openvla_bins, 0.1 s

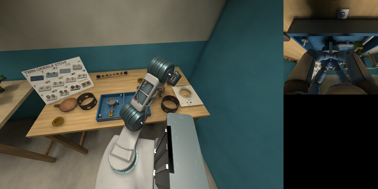R -8 9 816, -69 54 48, -42 25 -87, 8, tips 0 -16 156, 17 0 156, 0 11 154, -11 0 154. Base. Head -83 49. Camera 714, 0 -66 -75

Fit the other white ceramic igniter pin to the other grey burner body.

128 129 129 128 131 127 0 128 128 128 128 128 128 128 128 128 128 128 128 128 128 128 128 128
